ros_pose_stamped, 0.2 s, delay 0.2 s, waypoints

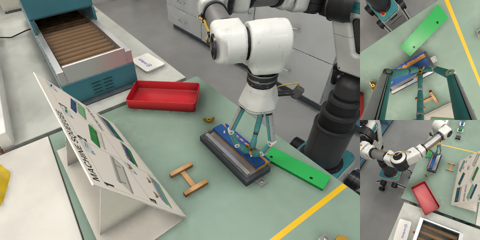R 611 11 920, 0 0 -100, 92 40 0, 10, tips 0 -11 199, 10 7 199, -9 6 198. Camera 1009 277 1427, -43 -62 -66, -78 62 -7
pose: {position: {x: 0.6113, y: 0.0111, z: 0.9202}, orientation: {x: -0.550, y: -0.835, z: 0.000, w: 0.002}}
gripper: {position: 0.0099}
thumb: {thumb_x: 0.0000, thumb_y: -0.0112, thumb_z: 0.1988}
index: {index_x: 0.0104, index_y: 0.0070, index_z: 0.1989}
middle: {middle_x: -0.0087, middle_y: 0.0058, middle_z: 0.1983}

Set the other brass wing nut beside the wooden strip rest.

pose: {position: {x: 0.6955, y: 0.0209, z: 0.9002}, orientation: {x: -0.642, y: -0.766, z: 0.001, w: -0.002}}
gripper: {position: 0.0000}
thumb: {thumb_x: 0.0000, thumb_y: -0.0013, thumb_z: 0.1951}
index: {index_x: -0.0009, index_y: -0.0019, index_z: 0.1939}
middle: {middle_x: 0.0003, middle_y: -0.0022, middle_z: 0.1943}
